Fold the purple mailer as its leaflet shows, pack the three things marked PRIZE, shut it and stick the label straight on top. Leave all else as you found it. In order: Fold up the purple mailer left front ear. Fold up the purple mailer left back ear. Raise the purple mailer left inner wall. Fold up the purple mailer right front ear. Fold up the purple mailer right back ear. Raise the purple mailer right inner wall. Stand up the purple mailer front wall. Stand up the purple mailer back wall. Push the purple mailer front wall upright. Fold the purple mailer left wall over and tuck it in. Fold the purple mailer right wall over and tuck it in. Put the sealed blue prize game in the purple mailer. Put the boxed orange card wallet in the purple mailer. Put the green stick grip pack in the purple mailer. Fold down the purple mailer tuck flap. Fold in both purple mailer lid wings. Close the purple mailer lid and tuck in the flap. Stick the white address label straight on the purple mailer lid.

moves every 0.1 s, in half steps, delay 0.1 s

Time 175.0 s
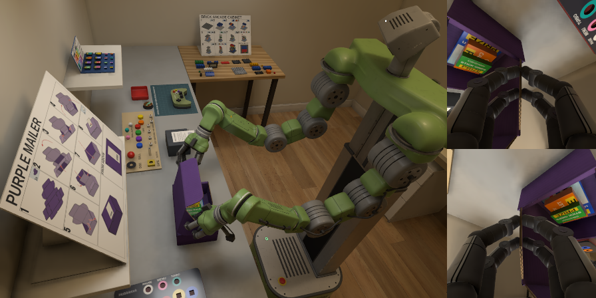C543 R483710443458581459582515444000t518494646i518506646m482506645r482494646e577695480 L497710376445581519450486415000t518505646i518492646m482492646r482505645e598694381

R513500490493532499500 L507500514509468502500
R512502489493532499500 L507500516509468502500m500532479r500472482
R512502489492532501500 L507502516507466504500
R512502489492532501500 L507500516507466504500
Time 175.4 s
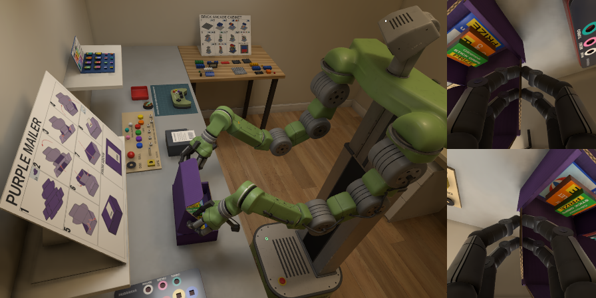C543 R485711441450580467565511425000t518494646i518506646m482506645r482494646e582698478 L498711378441580509472490405000t518505646i518492646m482493646r482505645e603697384

R513502488492534501500 L506500515507468504500
R512500486492534501500 L504502514506468505500
R510500488492532501500 L503502515506468505500
R509500486490532502500 L503500515507468504500
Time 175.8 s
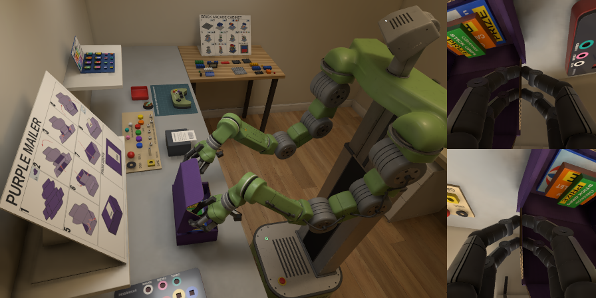C543 R487711438442578476544506411000t518494646i518506646m482506645r482494646e587700476 L499711381437578497497494400000t518505646i518492646m482493646r482505645e606700388

R509500486490532502500 L501500517507468504500
R509500486492532501500 L501500517508468506500
R507502488492530504500 L503500515506470508500
R514510493493518515500 L511508512503482515500
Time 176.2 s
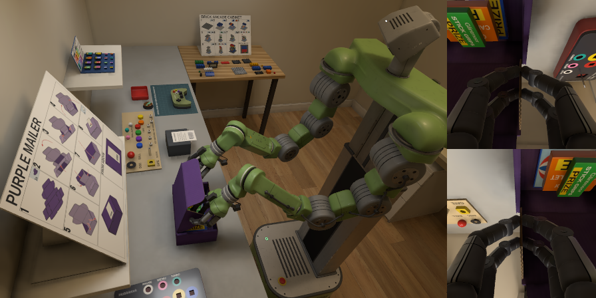C543 R488712436437576486521500402000t518494646i518506646m482506645r482494646e589701473 L499712384437576486521500402000t518505646i518492646m482493646r482505645e607701392

R520518501494504526500 L519518505497496526500
R523522507493498530500 L523522504493502530500
R523524507493498533500 L523522504491502532500
R519526505493498533500 L520526504491502532500
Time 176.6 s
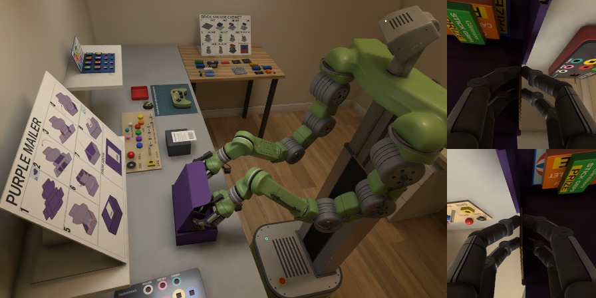C543 R491715435425565487514497401000t518494646i518506646m482506645r482494646e599707477 L502715386426565480528503404000t518505646i518492646m482493646r482505645e618707393

R516530506493496533500 L517528504491502532500
R516530506494496535500 L516528503491502532500
R515528504494498532500t501523486m500470481 L514526502493502530500
R510518503496498520500 L509516502496502520500
